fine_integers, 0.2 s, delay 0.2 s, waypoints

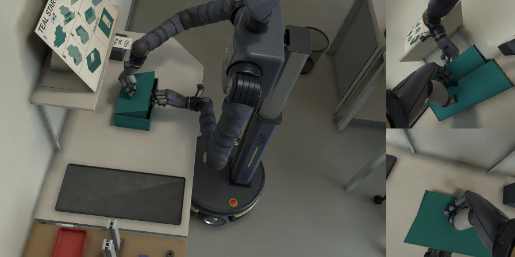R 500 26 133, -36 39 -85, 88 -16 -44, 0, tips 15 47 117, 25 51 126, 4 47 124, -12 51 121, -28 54 109. L 391 12 83, 79 0 -61, -61 0 -79, 42, tips 15 -18 124, 21 -76 126, 4 -74 125, -13 -76 121, -28 -78 109. Base. Camera 261 1092 1531, -3 -55 -83, -99 -10 10
50050,2638,13335,-20443,-15803,612,0,1488,4702,11744,2546,5117,12602,420,4703,12417,-1190,5052,12108,-2781,5429,10879,39097,1231,8323,-16780,16785,-8215,4212,1517,-1832,12435,2117,-7645,12570,422,-7443,12493,-1260,-7594,12148,-2781,-7797,10904,0,0,0

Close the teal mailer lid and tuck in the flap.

49631,2796,12735,-20487,-15639,639,30,1042,4162,12002,2519,5024,12604,430,4975,12497,-1290,5042,12178,-2703,5340,10877,39167,1177,8283,-16710,16734,-8221,4450,1534,-1859,12483,2085,-7981,12499,416,-7496,12540,-1256,-7599,12145,-2702,-7759,10903,-29,4,3
